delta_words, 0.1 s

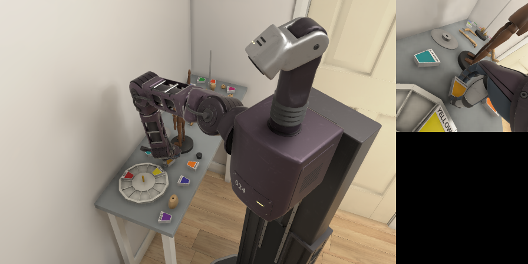R -121 1022 902, -9 99 4, 38 0 92, 40, tips 13 12 105, 20 64 105, 5 64 105, -9 34 55, -18 32 50. Base. Camera 1042, 0 69 72, 100 0 0

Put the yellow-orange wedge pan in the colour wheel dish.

R up 1 close 16t500501500i500499500m500499500r500500500l500500500 B500500500
